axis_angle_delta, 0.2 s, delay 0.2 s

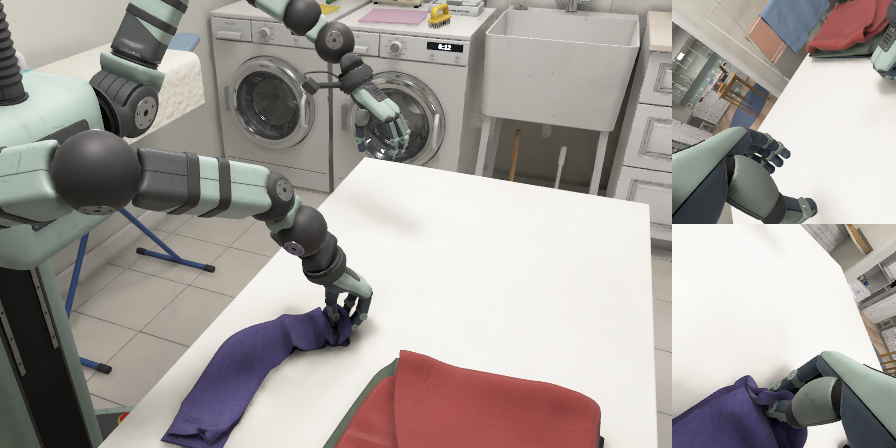R 534 108 14, -12 -13 -98, 66 73 -18, 1, tips 12 30 106, 18 44 106, 4 43 107, -11 38 103. L 497 371 195, 0 1 -100, -99 16 0, 49, tips 12 -8 105, 18 -70 106, 3 -70 105, -11 -71 102. Base. Camera 825 -594 640, -34 79 -51, 92 39 -1

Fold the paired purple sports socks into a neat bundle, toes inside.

right position: -0.7 -0.8 2.3; rotation: 0.74 -0.64 0.19 4.7; gripper: 0.0; thumb: 0.5 3.8 -2.1; index: -0.3 -2.3 -1.2; middle: 0.1 -1.4 -0.8; ring: 0.0 0.1 -0.1
left position: 0.0 0.0 0.0; gripper: 5.0; thumb: 0.0 0.0 0.0; index: 0.0 0.0 0.0; middle: 0.0 0.0 0.0; ring: 0.0 0.0 0.0
base: 0.0 0.0 0.0
